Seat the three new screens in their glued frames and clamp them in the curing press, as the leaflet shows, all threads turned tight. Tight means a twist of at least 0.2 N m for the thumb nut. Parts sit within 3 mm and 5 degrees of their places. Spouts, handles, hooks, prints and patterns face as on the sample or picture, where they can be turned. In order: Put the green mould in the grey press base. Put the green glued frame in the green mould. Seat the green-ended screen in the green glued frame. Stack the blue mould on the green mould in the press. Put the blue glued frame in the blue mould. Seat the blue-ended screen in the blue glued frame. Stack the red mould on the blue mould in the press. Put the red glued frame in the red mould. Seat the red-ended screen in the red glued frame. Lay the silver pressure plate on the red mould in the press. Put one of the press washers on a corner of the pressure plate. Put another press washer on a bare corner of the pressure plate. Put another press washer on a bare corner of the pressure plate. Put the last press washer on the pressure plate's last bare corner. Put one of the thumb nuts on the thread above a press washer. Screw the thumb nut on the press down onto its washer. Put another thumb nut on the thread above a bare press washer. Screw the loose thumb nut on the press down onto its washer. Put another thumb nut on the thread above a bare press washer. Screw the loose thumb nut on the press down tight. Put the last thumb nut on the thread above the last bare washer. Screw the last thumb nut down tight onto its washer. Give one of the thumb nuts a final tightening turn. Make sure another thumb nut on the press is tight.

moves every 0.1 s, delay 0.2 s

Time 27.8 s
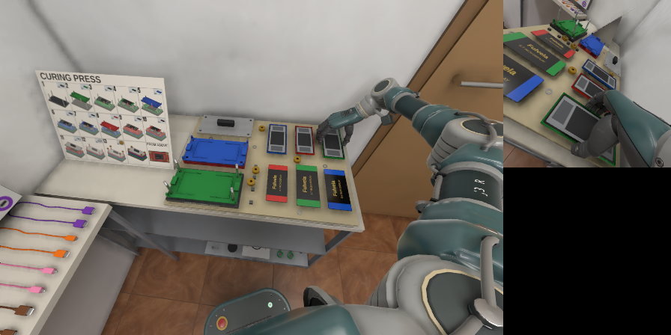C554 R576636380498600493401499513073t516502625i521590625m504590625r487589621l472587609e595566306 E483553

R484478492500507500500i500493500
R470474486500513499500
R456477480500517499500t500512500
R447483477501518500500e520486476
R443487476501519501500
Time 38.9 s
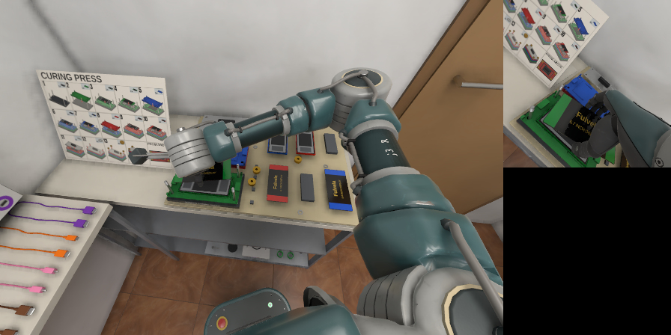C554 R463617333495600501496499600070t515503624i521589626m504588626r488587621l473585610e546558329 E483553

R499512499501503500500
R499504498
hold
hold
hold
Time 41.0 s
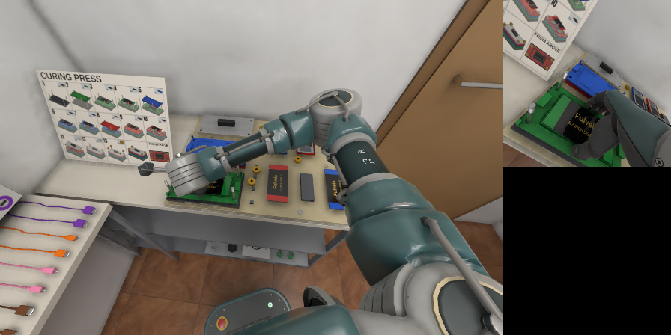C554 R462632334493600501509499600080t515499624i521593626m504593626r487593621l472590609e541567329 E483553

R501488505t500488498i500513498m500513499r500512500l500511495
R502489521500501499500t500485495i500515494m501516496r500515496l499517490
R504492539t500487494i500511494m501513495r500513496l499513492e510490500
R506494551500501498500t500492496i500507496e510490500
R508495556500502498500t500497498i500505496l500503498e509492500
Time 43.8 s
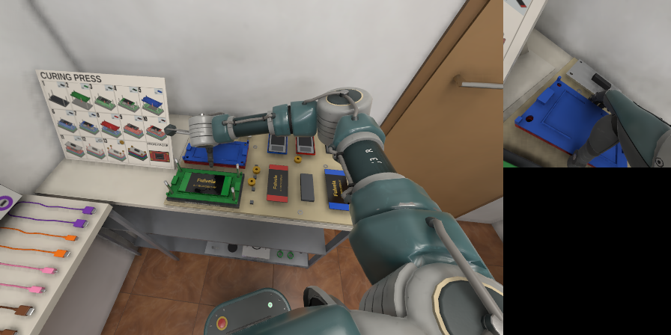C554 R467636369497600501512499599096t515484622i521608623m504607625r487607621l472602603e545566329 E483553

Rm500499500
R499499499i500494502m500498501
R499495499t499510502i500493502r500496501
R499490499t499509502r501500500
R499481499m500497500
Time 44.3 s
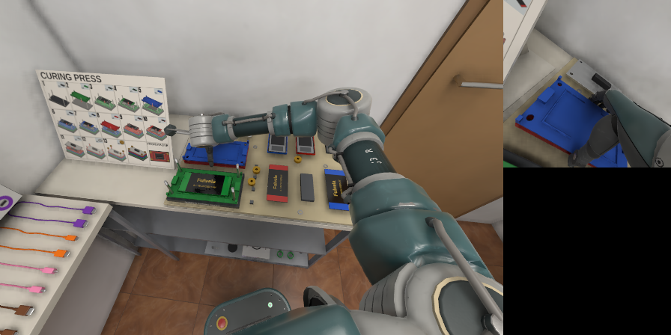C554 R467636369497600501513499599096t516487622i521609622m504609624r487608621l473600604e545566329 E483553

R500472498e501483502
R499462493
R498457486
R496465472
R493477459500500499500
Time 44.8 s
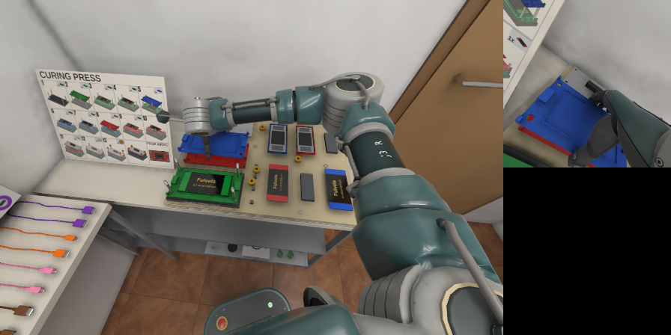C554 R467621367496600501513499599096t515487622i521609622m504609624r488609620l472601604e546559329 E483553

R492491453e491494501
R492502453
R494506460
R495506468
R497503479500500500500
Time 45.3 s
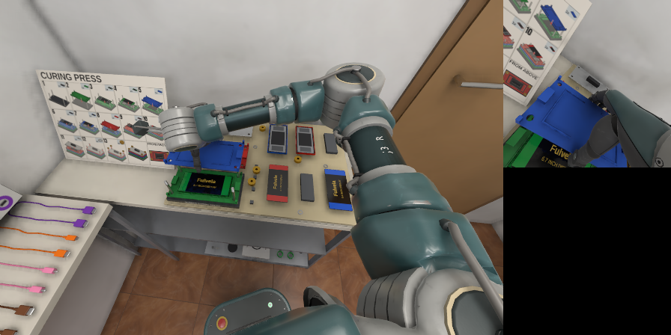C554 R463615346497600502513499599096t515487622i521609622m504609623r488609620l472601604e544555330 E483553

R498502486
hold
Rt499508502m500497501r499498501
R499499499
hold
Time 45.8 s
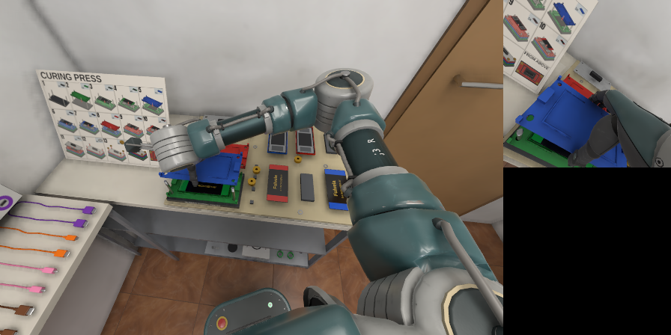C554 R462617338497600502513499599096t515487622i521609622m504609623r488609620l472601604e541557330 E483553

hold
hold
R499499498
R499500497
R499500495
R499501494500500499500
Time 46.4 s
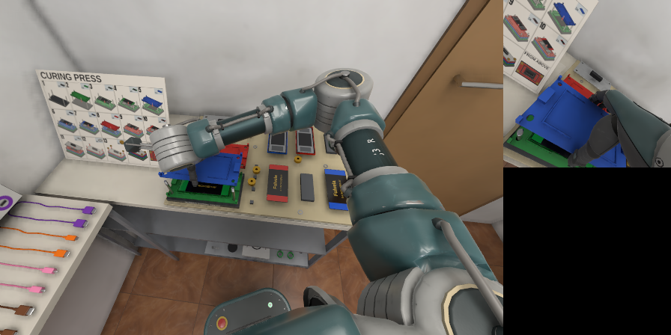C554 R462616337497600502513499599096t515487622i521609622m504608624r487608621l472601604e541557330 E483553

R499501493
R498501493499499499500
R498500494
R499500494t500508502i500492503r501497501
R499502495
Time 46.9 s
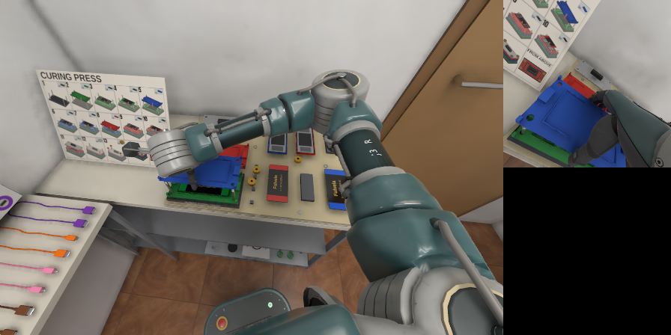C554 R462617335498600501512499599096t515487622i521609622m504609624r487609621l472602604e539558330 E483553

R499504497
R499505498e499500500
R499505499
R499504499
R500504499
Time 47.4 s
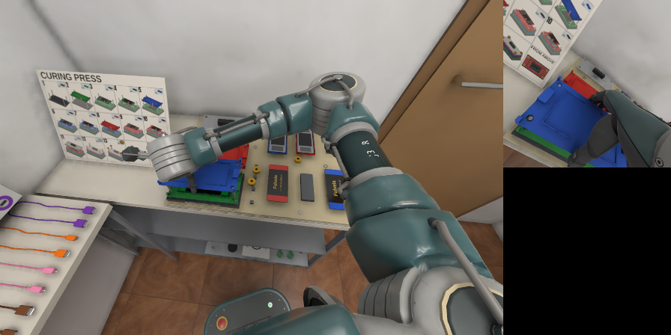C554 R462619333498600500512500599096t515486622i521608623m504608624r488608621l472602604e539559330 E483553

hold
R500501499
hold
hold
hold
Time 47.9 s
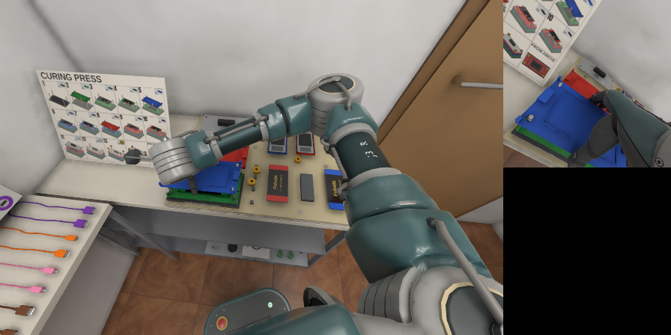C554 R462621333498600500512500599096t515486622i521608623m504608624r488608621l472602604e538560330 E483553

R499502499
R499506499
R500513499
R500517499
R500517499
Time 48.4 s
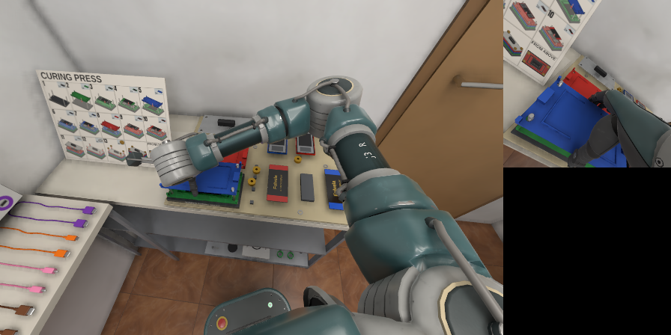C554 R462624333498600500512500599096t515486622i521608623m504608624r488608621l472602604e538561330 E483553

R500514499
R500509499
R499506499t499506501i500494502m500498500r500499500l500501500e499501500
Rt500502501i500498501m500499500e499500500
Rt500499500i500501500m500501500r500501500
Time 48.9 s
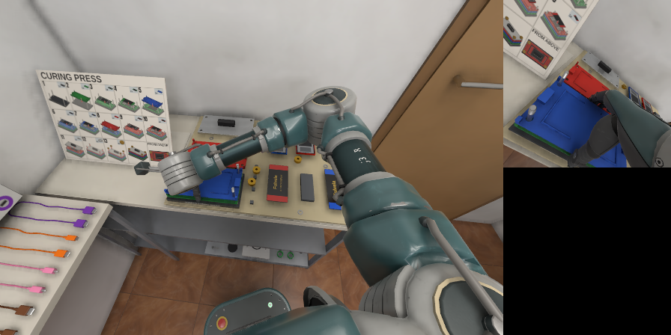C554 R462632333498600500512500599096t515486622i521608623m504608624r488608621l472602604e538566329 E483553

Rt500499500i500501499m500502499r500501499
Rt500499500i500502499m500503499r500503499l500501499
Rt500498499i500503498m500503498r500503498l500502499
Rt500496498i500506496m500505496r500506497l500506496
Rt500492495i500507495m500507495r500507496l500509494
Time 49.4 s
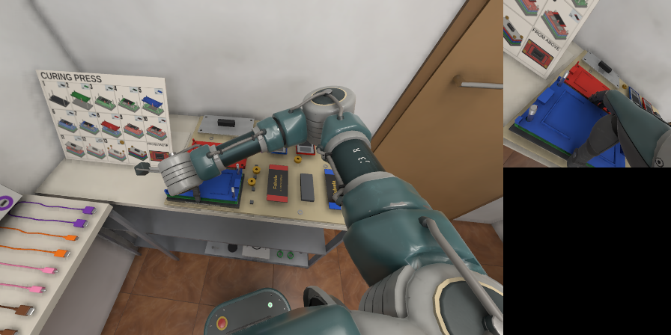C554 R462632334498600501512500599096t515483621i521610622m504611623r488610620l472603603e538565329 E483553

Rt500494496i500504497m500505497r500504498
R500499499t500499498i500501500m500501500r500500499
R500493499t501502500i500497502m500498502
R500485499500499500500t500503501i500498502r500496502l500492506
R501472499500492500500t499507504i500493504m500493504r500492505l500490507e512480502
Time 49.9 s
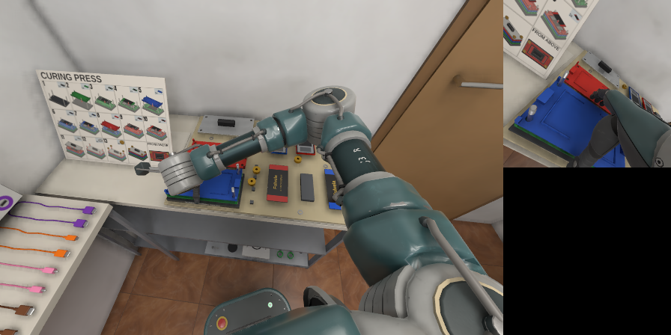C554 R462631334498600501512500599096t516479618i521616618m504616620r487615617l472612597e538565329 E483553

R504461501500483500500t499511506i500489506m500489505r500489505l500490507e523472501
R514457510500477501500i500486505m500488504r500489503l500491505e544470498
R526463520500474501500t500509503i500487503m500489502r500489501
R536480529500473501500t500510502i500491501r500495500l500498501
R541498534500473500500t500508501m500494500r500496500l500499500
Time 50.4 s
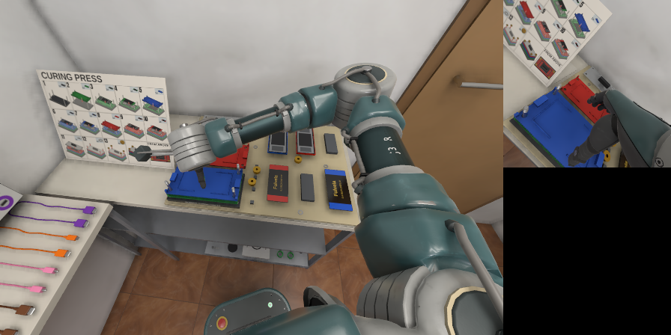C554 R466614337497600500485500599096t515489623i521602625m504604625r488602622l472599605e549555329 E483553

R543509536500473500500t500501500i500497500
R543512535500473501500t500503501i500496500m500495500
R540513532500474501500t500500499i500499500m500499500
R537512530500476500500t500506500i500499500m500499500
R535510529500478500500t500500499i500503500m499501500
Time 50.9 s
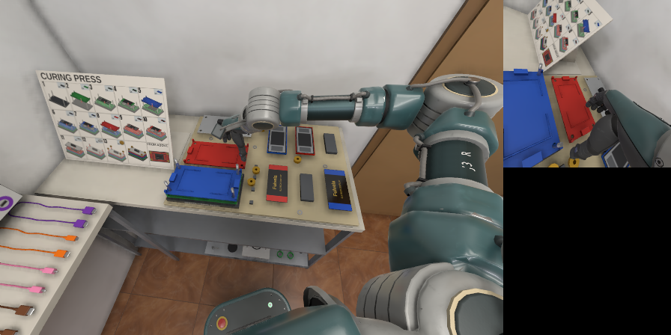C554 R489615355497600497439500579082t515497625i521593625m505595625r488597622l473594608e582553317 E483553

R534509529500479501500
R534509528501478501500m500501500e505508496
R536510529500477500500e499516500
R538511531500476500500
R536513529500476501500
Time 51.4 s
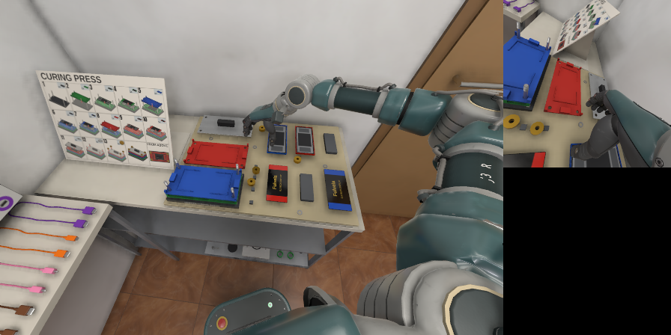C554 R508621372497600495412500548083t515498624i521596625m504596625r488597622l473593608e591556310 E483553

R532512527500477501500
R521512517500484500500
R509513507501492500500
R503508501
R501503499
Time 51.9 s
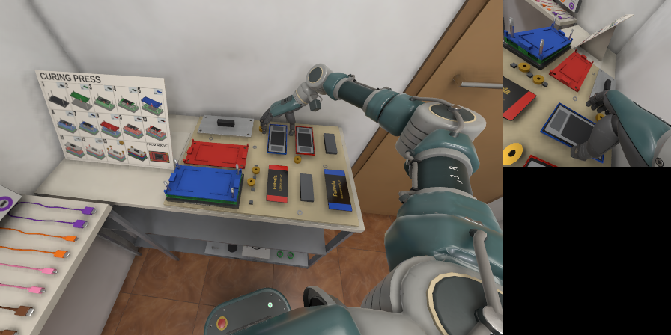C554 R524628384498600493401498514083t515498624i521596625m504596625r488597622l473593608e584565315 E483553

hold
hold
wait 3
R499502498
R499506498
R500511499
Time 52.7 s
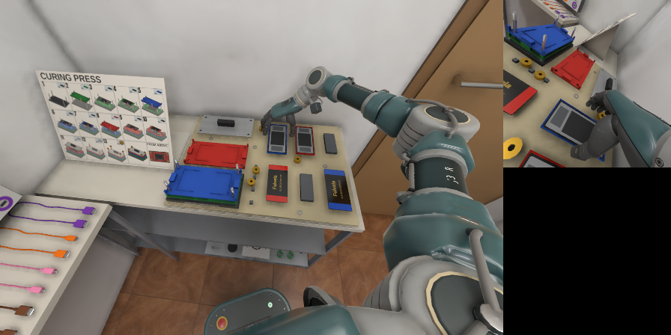C554 R525629385498600494401499513083t515498624i521596625m504596625r488597622l473593608e583566315 E483553

R500513499500500499500
R499512499
R499508499t500504500i500497500m500497500r500498500l500496501
R500504499t500510500i500492500m500491500r500492500l500491502
Rt500513500i500488500m500488500r500488500l500487501
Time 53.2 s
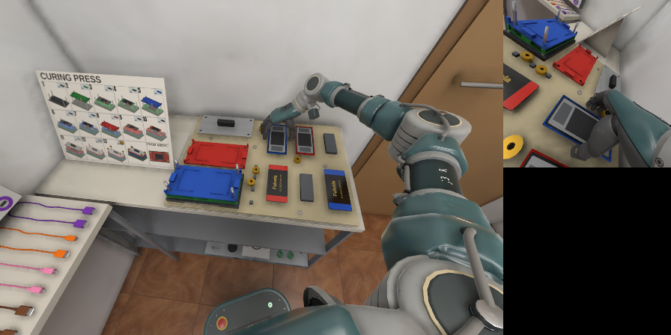C554 R525636385499600494401500512083t515498624i521596625m504596625r488597622l473593608e581569316 E483553

Rt500513500i500488500m500488500r500488500
Rt500503500i500500501m499500500r500500499l499504498
Rt500509501i500500501m500501500r500501500
Rt500515500i500498500m500501500r500501500
R499498498i500495500m500497500
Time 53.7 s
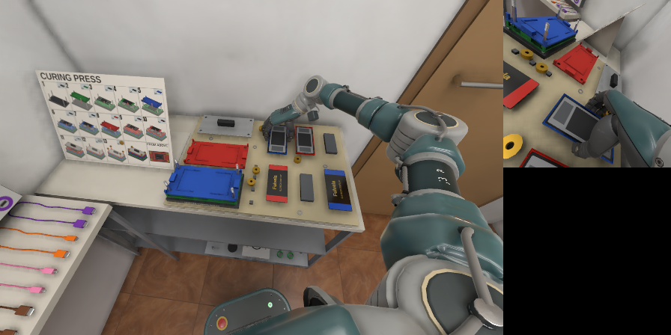C554 R525636385499600494401499512070t515503624i521589626m504588625r487588621l472583609e581569316 E483553

R499493498i500494500
R498484498500502500500t499511500i500493500
R494470495500509500500e513483494
R488459490500517500500
R478458480500523500500
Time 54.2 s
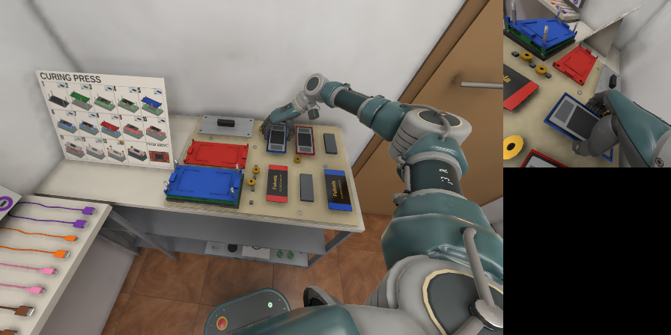C554 R525634385499600494401500514069t516506624i521590626m504590626r487590622l472586609e582568315 E483553

R467465471500525500500
R461477467500525500500
R460487466500524500500
R461492466500523500500
R461492466500522501500
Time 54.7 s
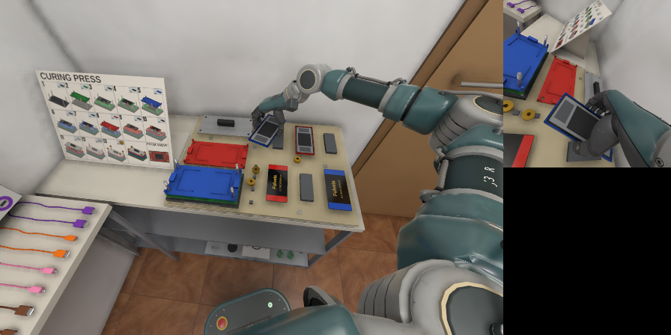C554 R512615374497600495414500551069t515506624i521589626m504590626r487590622l472586609e592556309 E483553

R460492466500523501500
R457492464500525500500
R454492462500527500500
R453492461500528500500
R454494461500528500500e438498529
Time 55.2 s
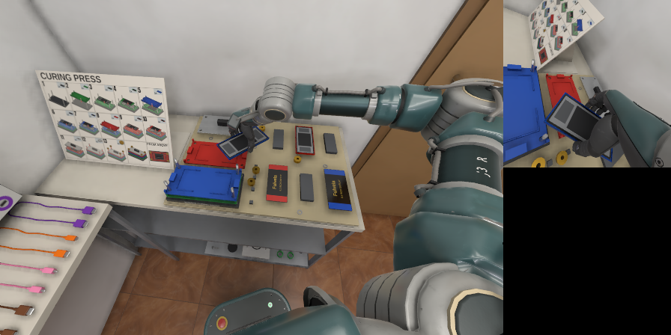C554 R490612356495600497443500582069t515506624i521589626m504590626r487590622l472586609e585553315 E483553

R455503462500527501500e429501525
R460515466500526500500
R472530476500524500500
R484536486500520500500
R494530494500513500500
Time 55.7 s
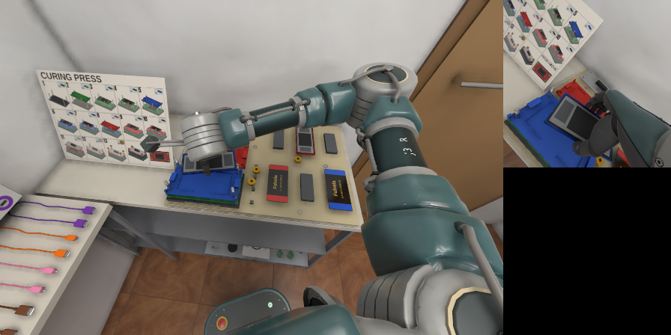C554 R466612336494600501491499600069t515506624i521589626m504590626r487590622l472586609e552555329 E483553

R499518498500506500500e490509499
R500507499
hold
R499499499
hold
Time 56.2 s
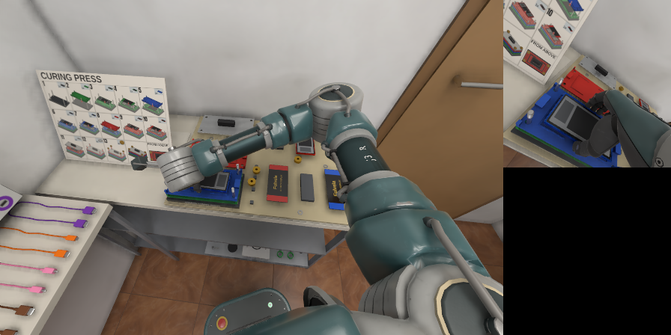C554 R462626333495600502512499599069t515506624i521589626m504590626r487590622l472586609e540564329 E483553

hold
R499501499500500498500
R499503499499500497500
R498504500499500497500
R499504500
R500504499500500499500t501512500i499494500m501496499
R500503499t501509500i499496500m501497499
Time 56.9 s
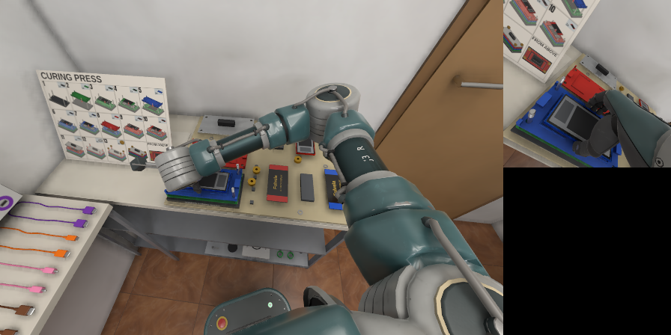C554 R462627333498600501511499599069t515506624i521589626m504590626r487590622l472586609e538564329 E483553

Rt500503500i500499500m500499500r500499500
Rt499500500i501500500m499501500r500501500
Rt499499500i501501500m499502500r500502500l500502500
Rt500498500i500502500m500502500r500503500l500503500
Rt500497500i500503500m500503500r500503500l501500500
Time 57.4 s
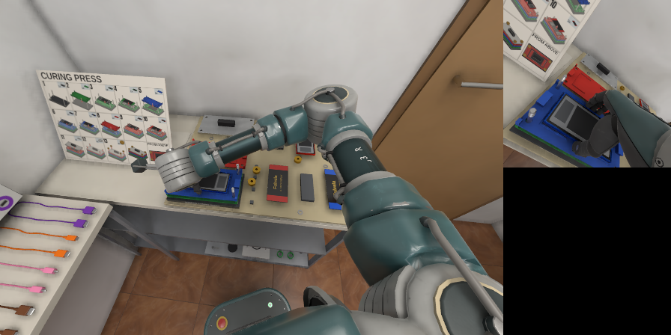C554 R462628333499600501511499599071t515505624i521590625m504590625r487590622l472586609e538565329 E483553

Rt500495500i500504500m500504500r500504500l501503499
Rm500503500l500506498
hold
R500498499t501500500i500499500m500499500r500499500l500502500
R500492499t500501500r500499500l500501500
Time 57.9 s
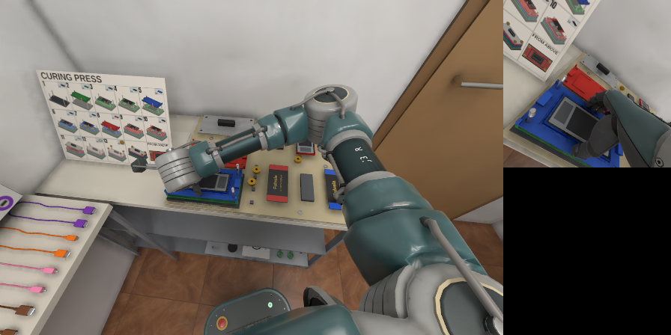C554 R462628333499600501511499599081t515499624i521595625m503595625r487595622l473593608e538565329 E483553

R500483498500498500500l500501500
R501467498500491500500
R507455499501484500500e526470501
R525458498500480500500e548471497
R543469497500478500500e570481488
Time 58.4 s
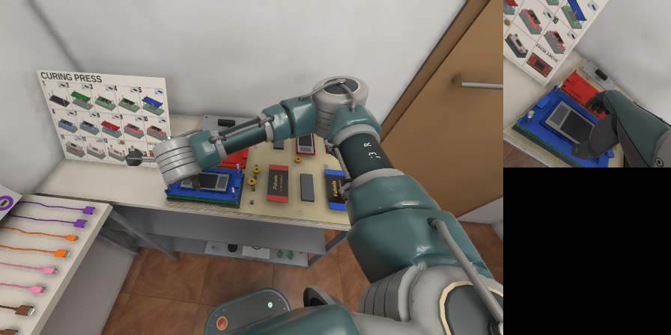C554 R463615333498600501499499600079t515500624i521594625m504594625r487594622l472594607e544556329 E483553

R554488497500477501500e583493476
R559506496500477501500e589503464
R560514496499478500500e587508453
R560514497500478500500e582506441
R560516496500477500500e574504432
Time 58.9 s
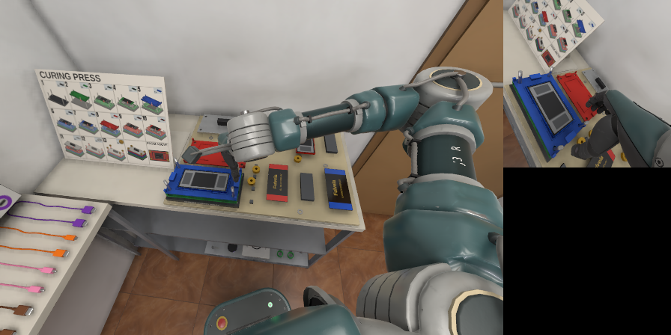C554 R488609332497600499461499592079t515500624i521594625m504594625r487594622l472594607e577552320 E483553

R560515496499477500500
R556513498499479501500
R552513498500480501500
R551513498500481500500
R551513498500481500500
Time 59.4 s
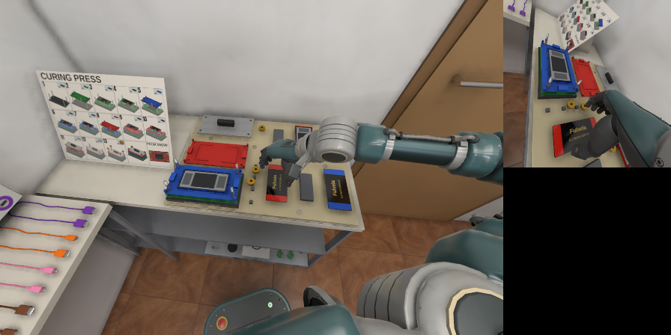C554 R520618331496600497428499569079t515500624i521593625m504594625r487594622l472594607e612555285 E483553

R551513498500480500500
R552513497500479500500
R553513497499479500500
R552513497499479500500e502503487
R547512497500480500500e500504494
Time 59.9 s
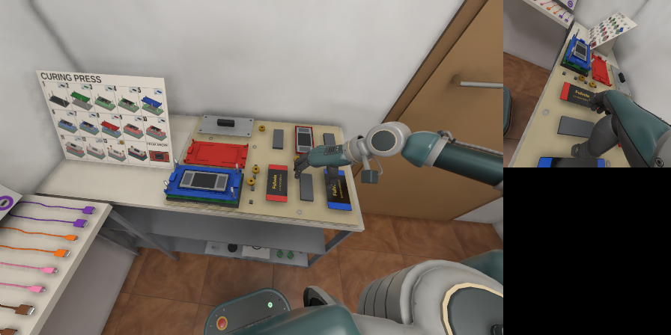C554 R549625330497600495408499539079t515500624i521593625m504594625r487594622l472594607e620555263 E483553

R535508498500485500500e500502497
R521504499500491500500
R509502499
R502501499500498499500
hold
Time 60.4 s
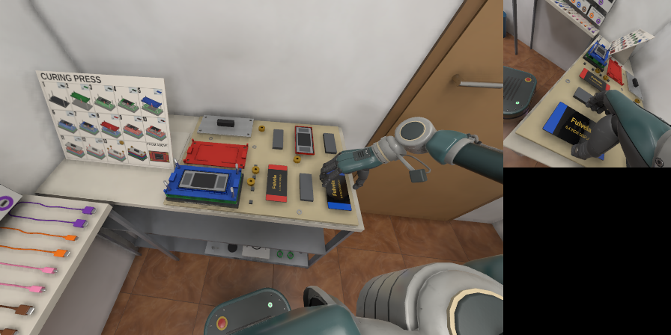C554 R568630329497600494401498514079t515500624i521593625m504594625r487594622l472594607e620556260 E483553

R499499499
hold
hold
R499503500
R499507500
R498511500
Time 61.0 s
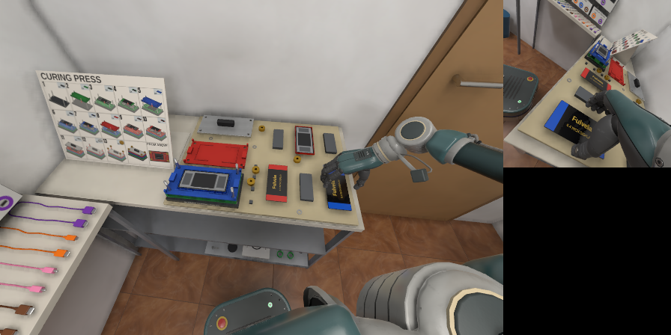C554 R568631329498600494401499513079t515500624i521593625m504594625r487594622l472594607e620556261 E483553

R498514500
R499512500
R499508499t500503500i500497500m500497500r500497500l500497501
R499504499t500508500i500492500m500492500r500492500l500492502
R499502499t500512500i500488500m500488500r500488500l500488501
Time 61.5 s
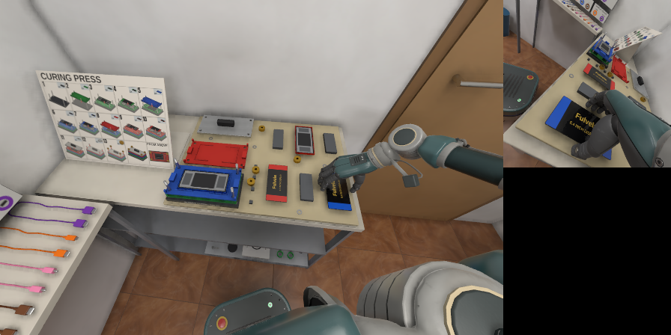C554 R568636329498600494401499513079t515500624i521593625m504594625r487594622l472594607e620556263 E483553

Rt500511500i500488500m500488500r500488500l500490500
Rt500501500i499500500m501500500r500501500l500499499
Rt500504500i500501500r501500500
Ri500501500
Rt500506500i500499500r500501500
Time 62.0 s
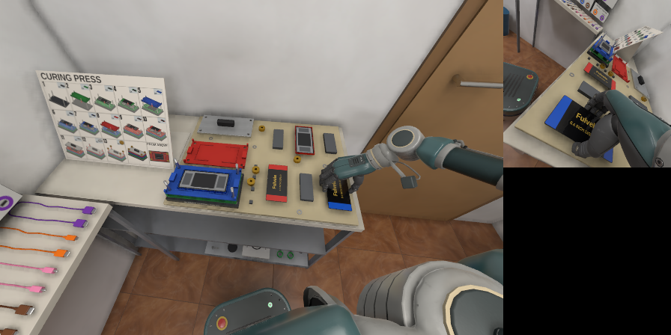C554 R568637329498600494401499513067t515504624i521586626m504586626r487585622l473582610e620556264 E483553

Ri500498500m500499500
R499498499t499504500
R499492499
R497483499500502499500
R487471499500509499500
R473464500500516500500
R456470501500521500500
